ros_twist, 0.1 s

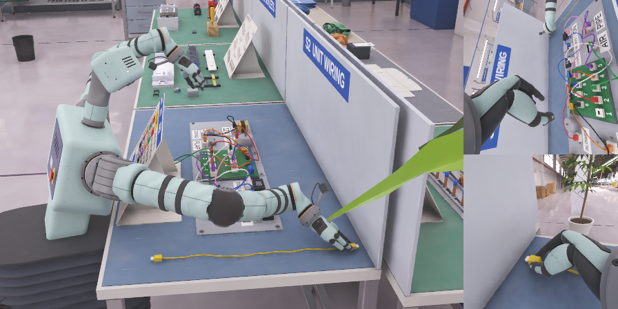R 698 -448 811, 74 -21 -64, -27 -96 1, 4, tips 13 28 104, 13 51 106, 5 37 59. L 489 238 1082, 37 19 -91, -53 85 -3, 17, tips 12 -19 104, 13 -60 105, 5 -36 62. Base. Camera -16 -1516 1660, 31 86 -42, 94 -34 -2

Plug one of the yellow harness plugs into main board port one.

right_twist: {linear: {x: 0.000, y: 0.000, z: 0.000}, angular: {x: 0.00, y: 0.00, z: 0.00}}
right_gripper: {position: 0.000}
right_thumb: {thumb_x: 0.000, thumb_y: 0.000, thumb_z: 0.000}
right_index: {index_x: 0.000, index_y: 0.000, index_z: 0.000}
right_middle: {middle_x: 0.000, middle_y: 0.000, middle_z: 0.000}
left_twist: {linear: {x: 0.000, y: 0.000, z: 0.000}, angular: {x: 0.00, y: 0.00, z: 0.00}}
left_gripper: {position: 0.017}
left_thumb: {thumb_x: 0.000, thumb_y: 0.000, thumb_z: 0.000}
left_index: {index_x: 0.000, index_y: 0.000, index_z: 0.000}
left_middle: {middle_x: 0.000, middle_y: 0.000, middle_z: 0.000}
cmd_vel: {linear: {x: 0.000, y: 0.000}, angular: {z: 0.00}}
